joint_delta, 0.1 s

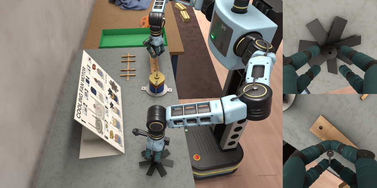R joints 96 55 -99 125 -89 85 -55, 386 -175 107, -1 -1 -100, 55 -83 1, 0, tips 19 -3 130, 19 7 130, -19 6 131, -19 -8 131. L joints 99 64 -113 80 -84 76 -105, 512 425 62, 0 1 -100, -49 -87 0, 32, tips 19 24 131, 19 -24 131, -19 -24 131, -19 24 131. Torso joints 713. Base. Camera 623 884 866, -10 -70 -70, -99 17 -3

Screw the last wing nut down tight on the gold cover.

R511355529431539515310500t499507496i500486493m501484492r501516492 L502501501501500502500500t500500499i500500500m500500500r500500500 T499 B500500500
